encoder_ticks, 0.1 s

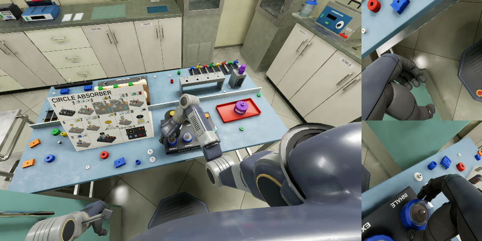R joints -6 22 3 75 36 -103 -96, 421 -78 71, 0 0 -100, -28 96 0, 55, tips 15 12 124, 24 82 125, 6 81 125, -10 43 56, -22 42 51. L joints -26 -51 26 133 19 -76 7, 157 252 93, -47 0 -88, -88 0 47, 40, tips 15 -19 124, 21 -74 125, 4 -74 126, -12 -75 122, -27 -77 109. Torso joints 739. Base. Head -18 56. Camera 99 -21 738, 53 -17 -83, -31 -95 0
1980,2294,2079,2904,2457,873,951,55,15,12,124,24,82,125,6,81,125,-10,43,56,-22,42,51,1757,1462,2349,3563,2268,1183,2126,40,15,-19,124,21,-74,125,4,-74,126,-12,-75,122,-27,-77,109,739,0,0,2048,1840,2689

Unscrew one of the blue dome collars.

1954,2190,2120,3034,2445,1012,1180,59,15,9,124,24,83,125,6,83,125,-10,42,60,-22,40,54,1757,1461,2348,3563,2268,1184,2126,40,15,-19,125,21,-74,126,4,-74,126,-12,-75,122,-27,-77,109,739,0,0,2048,1840,2688
